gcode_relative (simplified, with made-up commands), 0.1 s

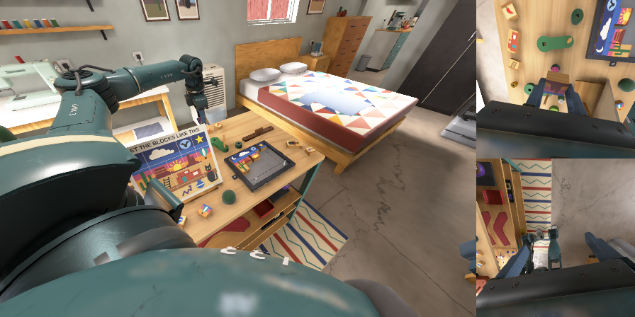R 356 -216 319, 0 0 -100, 0 -100 0, 110. L 470 567 212, 8 7 -99, -40 -91 -10, 39. Base. Head 39 44. Camera 93 52 565, 56 46 -69, 64 -77 0

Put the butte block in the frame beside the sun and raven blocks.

T2 G91 G1 X8.6 Y-5.8 Z2.4 A0.9 B0.3 C-2.5 S28.7
